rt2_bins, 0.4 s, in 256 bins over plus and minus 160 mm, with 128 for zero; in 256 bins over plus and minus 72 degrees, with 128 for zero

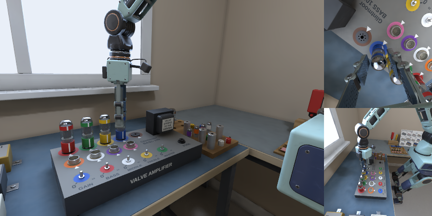R 541 166 126, 0 1 -100, -83 55 0, 44. Base. Camera 51 382 297, 76 -60 -24, -61 -79 5

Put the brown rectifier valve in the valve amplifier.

0 129 125 172 128 128 128 164 128 128 128
